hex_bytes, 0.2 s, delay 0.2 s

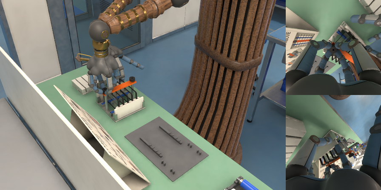R -119 863 1232, 39 75 -53, 45 -66 -60, 20, tips 0 -20 179, 146 0 157, 0 20 179, -146 0 157. L -173 799 1066, 0 100 0, -51 0 86, 21, tips 0 20 177, 20 0 177, 0 -20 177, -20 1 177. Base. Camera 928, 0 62 79, 100 0 0

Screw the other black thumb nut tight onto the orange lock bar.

800800800800800800F9480080080080080080080080080080080080080C7FC8017FA811D2BF86800800800800800800800800800800800800800800800
